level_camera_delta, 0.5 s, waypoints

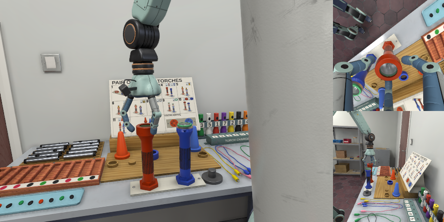R -64 155 560, 0 100 0, -58 0 82, 64, tips 0 -41 146, 34 20 146, -34 20 147. Base. Camera 351, -1 19 98, 100 3 0

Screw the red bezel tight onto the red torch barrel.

R500500500500500500489t500506500i495497500m505497500 B500500500
